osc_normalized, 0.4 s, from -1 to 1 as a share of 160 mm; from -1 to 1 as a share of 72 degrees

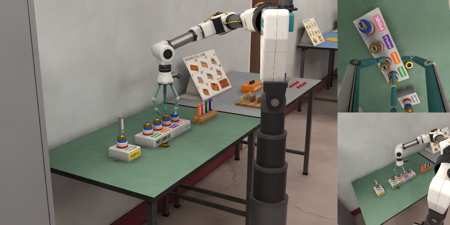R 486 -319 140, 0 0 -100, -18 98 0, 53, tips 0 -33 199, 28 16 200, -28 16 199. Base. Camera 181 1844 795, 13 -95 -29, -99 -13 -2

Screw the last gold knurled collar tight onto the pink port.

[-0.021, 0.138, -0.040, 0.000, 0.001, 0.217, 0.40, 0.000, 0.000, 0.000, 0.000, 0.000, 0.000, 0.000, 0.000, 0.000, 0.000, 0.000, 0.000]
